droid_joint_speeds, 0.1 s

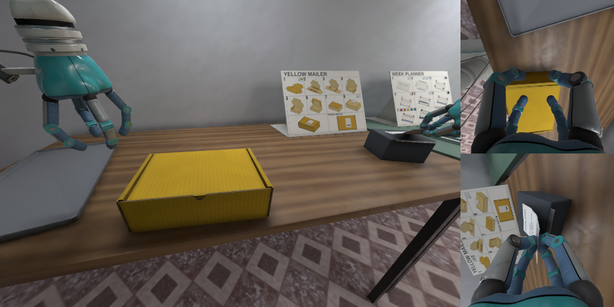R joints 32 101 -61 96 -128 17 103, 485 -642 895, 72 -18 -67, -29 80 -53, 0, tips 0 -6 121, 6 0 122, 0 6 122, -7 0 121. L joints 76 47 -63 104 -101 92 113, 476 161 935, 13 -1 -99, 73 68 9, 52, tips 0 33 123, 33 0 123, 0 -32 123, -33 0 123. Torso joints 416. Base. Head -11 27. Camera 167 -17 1037, 88 -16 -45, -18 -98 0

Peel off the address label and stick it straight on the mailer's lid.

[0.32, 0.08, -0.04, -0.08, 0.88, 0.17, -0.77, 1.00, 0.000, 0.000, 0.000, 0.000, 0.000, 0.000, 0.000, 0.000, 0.000, 0.000, 0.000, 0.000, 0.00, -0.01, 0.00, -0.01, 0.00, 0.00, -0.01, 0.59, 0.000, 0.000, 0.000, 0.000, 0.000, 0.000, 0.000, 0.000, 0.000, 0.000, 0.000, 0.000, 0.000, 0.000, 0.000, 0.00, 0.00, 0.00]
